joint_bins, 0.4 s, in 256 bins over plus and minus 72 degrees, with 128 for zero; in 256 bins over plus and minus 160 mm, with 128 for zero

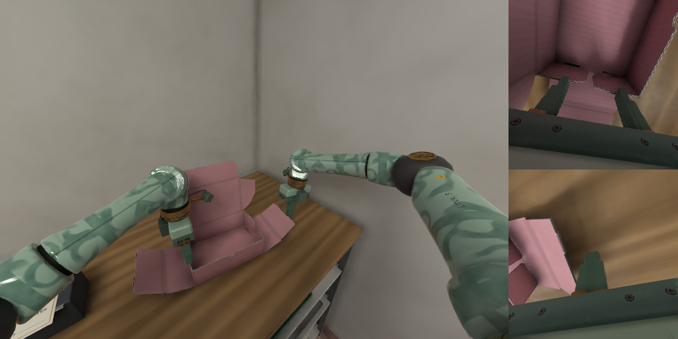R joints 111 55 -116 75 134 -88 40, 558 -403 48, 0 14 -99, 1 -99 -14, 0. L joints 89 -2 -72 62 116 -125 15, 554 -31 79, -1 0 -100, -100 -1 1, 69. Torso joints 268. Base. Camera 174 -43 484, 79 -42 -44, -47 -88 0

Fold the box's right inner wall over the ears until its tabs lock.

130 127 130 135 129 129 136 1 128 128 128 128 128 128 128 161 128 128 128 128
